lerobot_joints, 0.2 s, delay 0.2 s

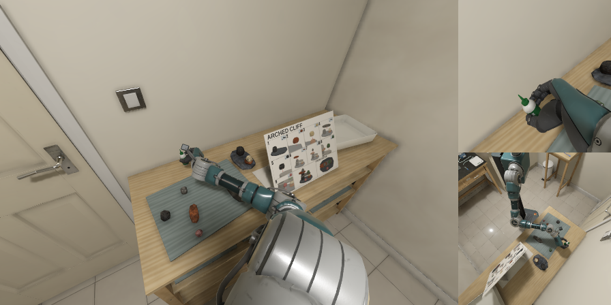R joints 5 43 -4 90 -7 -43 125, 611 -474 98, 83 13 -54, 17 -99 2, 25, tips 15 26 124, 24 65 125, 6 66 125, -10 41 57, -21 41 52. Torso joints 761. Base. Head -57 41. Camera 98 -75 671, 41 -63 -66, -84 -54 0
{"j1.pos": 5.0, "j2.pos": 42.8, "j3.pos": -3.8, "j4.pos": 89.6, "j5.pos": -6.6, "j6.pos": -43.4, "j7.pos": 124.6, "grip.pos": 26, "thumb_x.pos": 14.7, "thumb_y.pos": 26.0, "thumb_z.pos": 124.0, "index_x.pos": 24.0, "index_y.pos": 65.5, "index_z.pos": 125.3, "middle_x.pos": 5.9, "middle_y.pos": 66.1, "middle_z.pos": 124.7, "ring_x.pos": -9.8, "ring_y.pos": 41.0, "ring_z.pos": 57.3, "little_x.pos": -21.4, "little_y.pos": 40.7, "little_z.pos": 52.2, "t1.pos": 761.5, "forward.pos": 0.0, "left.pos": 0.0, "turn_left.pos": 0.0, "pan.pos": -57.3, "tilt.pos": 41.3}

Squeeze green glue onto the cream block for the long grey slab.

{"j1.pos": 18.4, "j2.pos": 61.2, "j3.pos": -16.5, "j4.pos": 81.2, "j5.pos": 28.1, "j6.pos": -55.1, "j7.pos": 94.1, "grip.pos": 10, "thumb_x.pos": 16.1, "thumb_y.pos": 43.2, "thumb_z.pos": 119.5, "index_x.pos": 22.7, "index_y.pos": 56.6, "index_z.pos": 123.4, "middle_x.pos": 5.6, "middle_y.pos": 59.5, "middle_z.pos": 122.1, "ring_x.pos": -10.2, "ring_y.pos": 43.4, "ring_z.pos": 55.5, "little_x.pos": -21.3, "little_y.pos": 41.4, "little_z.pos": 50.8, "t1.pos": 761.5, "forward.pos": 0.1, "left.pos": -0.2, "turn_left.pos": 0.0, "pan.pos": -57.2, "tilt.pos": 41.2}
